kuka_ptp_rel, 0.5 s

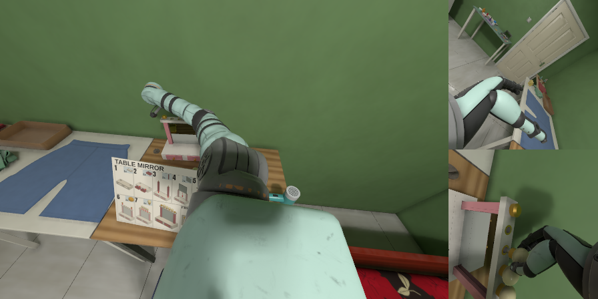R joints 30 65 -5 54 48 -102 45, 379 -747 272, -58 -29 -76, 62 -77 -17, 25, tips 12 19 104, 17 55 105, 3 56 105. L joints -1 23 -17 141 27 -56 131, 406 110 363, 48 -88 1, -84 -46 29, 81, tips 13 10 103, 18 -89 104, 3 -89 105. Torso joints 329. Base. Head -80 45. Camera 29 -80 722, 9 -70 -71, -98 -17 5

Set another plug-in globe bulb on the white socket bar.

R: PTP_REL {A1 -0.60, A2 -0.39, A3 -0.03, A4 -0.09, A5 -0.12, A6 0.64, A7 0.11}
R: GRIP(0.9)
R: SET_thumb({thumb_x 0.7, thumb_y -2.2, thumb_z 1.5})
R: SET_middle({middle_x -0.4, middle_y -1.9, middle_z 0.0})
L: PTP_REL {A1 -0.21, A2 0.15, A3 0.12, A4 0.22, A5 0.08, A6 0.12, A7 -0.01}
